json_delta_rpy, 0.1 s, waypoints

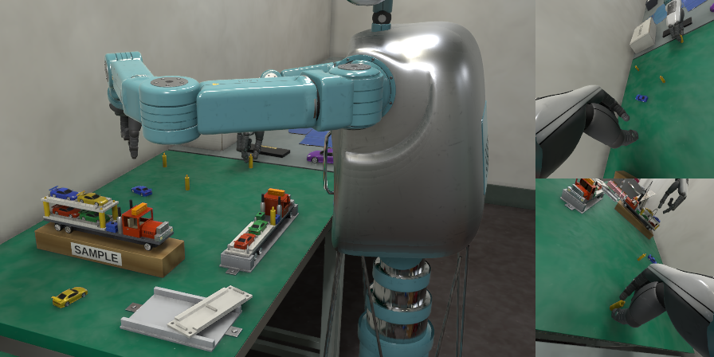R 491 -298 34, 0 0 -100, 34 94 0, 11, tips 15 29 124, 16 65 126, 6 43 74. L 585 147 179, 0 0 -100, -64 76 0, 12, tips 15 -28 125, 16 -66 125, 6 -44 75. Base. Camera -141 1202 589, 34 -87 -36, -93 -36 1

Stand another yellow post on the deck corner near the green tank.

{"right": {"position": {"x": 0.0, "y": 0.0, "z": -1.3}, "rotation": {"roll": -0.3, "pitch": -0.2, "yaw": 0.7}, "grip": 0.02, "thumb": {"thumb_x": 0.0, "thumb_y": 5.9, "thumb_z": 0.0}, "index": {"index_x": 0.5, "index_y": -8.3, "index_z": 0.0}, "middle": {"middle_x": -0.1, "middle_y": 0.2, "middle_z": 0.1}}, "left": {"position": {"x": -0.5, "y": 0.3, "z": -0.2}, "rotation": {"roll": -0.2, "pitch": 0.1, "yaw": -0.2}, "thumb": {"thumb_x": 0.1, "thumb_y": 0.0, "thumb_z": 0.0}, "index": {"index_x": -0.1, "index_y": 0.1, "index_z": 0.1}, "middle": {"middle_x": -0.1, "middle_y": 0.0, "middle_z": 0.2}}, "base": {"forward": -0.1, "left": -0.1, "turn_left": 0.0}}
